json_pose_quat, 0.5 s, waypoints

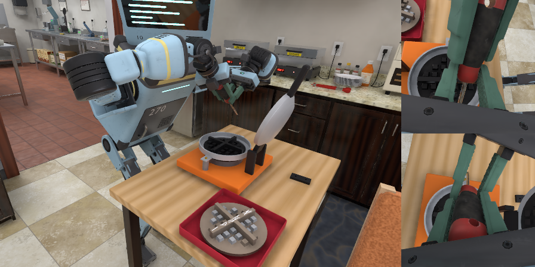R 433 -25 279, 13 65 -75, 90 25 36, 33. L 436 -3 259, -14 -73 -67, -98 18 0, 26. Base. Camera 873 -753 520, -54 73 -42, 79 61 5
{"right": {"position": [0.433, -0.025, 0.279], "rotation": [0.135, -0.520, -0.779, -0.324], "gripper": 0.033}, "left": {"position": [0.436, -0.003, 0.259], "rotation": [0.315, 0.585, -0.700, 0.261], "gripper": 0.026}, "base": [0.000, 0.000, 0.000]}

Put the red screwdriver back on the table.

{"right": {"rotation": [0.140, -0.521, -0.777, -0.324], "gripper": 0.049}, "left": {"gripper": 0.001}}
